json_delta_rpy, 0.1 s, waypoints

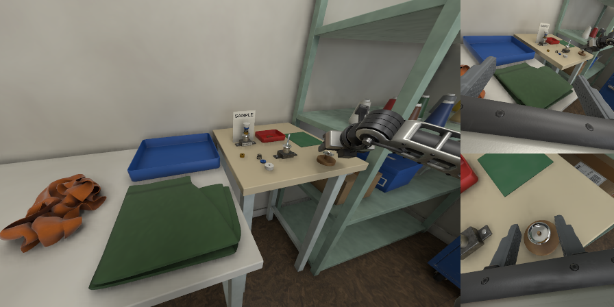R 438 -526 52, 65 -41 -64, -53 -85 0, 49. L 290 257 183, 64 -76 -7, -76 -65 2, 110. Base. Camera 124 -33 299, 81 -32 -49, -36 -93 0

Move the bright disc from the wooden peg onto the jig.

{"right": {"position": {"x": 0.6, "y": 0.0, "z": -5.7}, "rotation": {"roll": 0.0, "pitch": -0.1, "yaw": 0.0}}, "left": {"position": {"x": -0.6, "y": 0.9, "z": 0.4}}, "base": {"forward": 0.5, "left": 0.4, "turn_left": 0.0}}
